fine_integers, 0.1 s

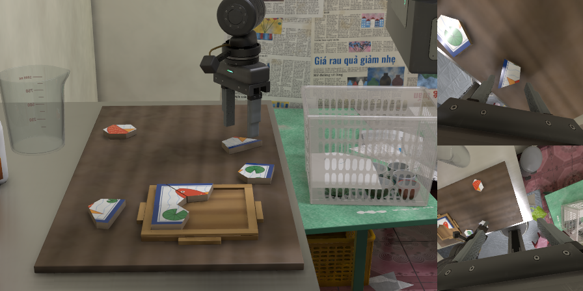R 523 -61 1253, 0 0 -100, 0 -100 0, 110. L 420 131 965, 0 0 -100, 65 -76 0, 63. Base. Camera 336 1394 1426, 9 -92 -37, -100 -10 -1
52349,-6126,125283,31412,-5,3,11000,42033,13083,96480,-29451,-10851,-22,6345,0,0,0

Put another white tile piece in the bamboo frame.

52369,-6121,125275,31409,-4,21,11000,42087,13171,95201,-29502,-10720,-24,6345,-1,0,1
